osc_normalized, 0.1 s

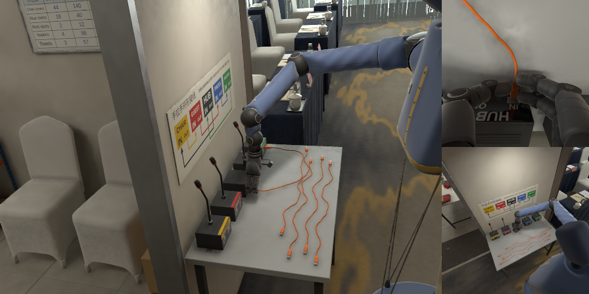R 780 -110 31, 7 4 -100, 10 99 5, 5, tips 0 -16 159, 15 9 161, -15 13 160. Base. Camera 530 1491 1085, 21 -87 -45, -98 -18 -10

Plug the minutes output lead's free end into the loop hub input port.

[0.016, -0.003, 0.001, 0.000, 0.000, 0.021, 1.00, 0.000, 0.000, 0.000, 0.000, 0.000, 0.000, 0.000, 0.000, 0.000, 0.000, 0.000, 0.000]
